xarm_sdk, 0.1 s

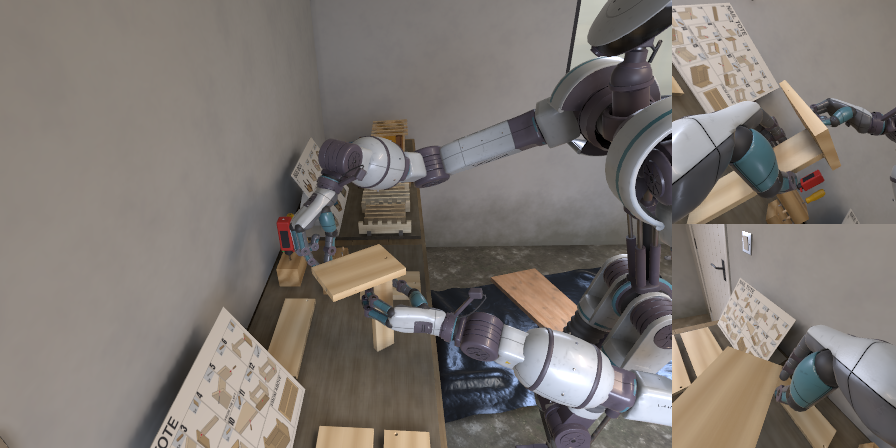R 722 132 1120, -16 25 -95, 85 53 0, 2, tips 21 42 153, 24 74 155, 8 54 93. L 578 133 1034, 56 -82 8, -82 -57 -3, 48, tips 22 -24 153, 30 -92 154, 7 -92 155. Base. Camera 531 980 1704, 15 -86 -49, -99 -12 -9
right.set_servo_cartesian([722.1, 131.9, 1120.3, -179.7, -17.4, 121.8])
right.set_gripper_position(17)
right.move_thumb(21.3, 41.7, 152.9)
right.move_index(23.7, 74.4, 155.1)
right.move_middle(8.5, 54.4, 93.0)
left.set_servo_cartesian([577.8, 133.2, 1034.2, -20.8, -85.0, 145.3])
left.set_gripper_position(345)
left.move_thumb(22.2, -23.7, 153.0)
left.move_index(30.4, -92.4, 154.4)
left.move_middle(6.9, -92.4, 154.9)
base.move(0.0, 0.0, 0.0)

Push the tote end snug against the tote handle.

right.set_servo_cartesian([722.5, 132.4, 1119.6, -179.7, -17.4, 121.8])
right.move_thumb(21.1, 41.4, 153.2)
right.move_index(23.1, 74.0, 155.0)
right.move_middle(8.5, 54.3, 92.3)
left.set_servo_cartesian([578.6, 132.7, 1029.4, -23.5, -85.1, 147.8])
left.set_gripper_position(239)
left.move_thumb(20.6, -64.7, 140.2)
left.move_index(29.9, -64.5, 147.2)
left.move_middle(7.1, -78.8, 151.5)
